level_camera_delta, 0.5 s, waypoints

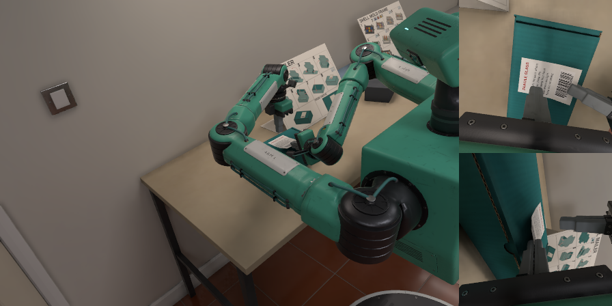R 125 663 1050, -35 37 86, -22 -93 31, 0. L 80 624 1112, -2 100 1, 55 2 -83, 0. Base. Camera 1543, -9 53 84, 99 17 0

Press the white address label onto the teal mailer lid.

R501504499499500500516 L513555488500499499500 B500500500
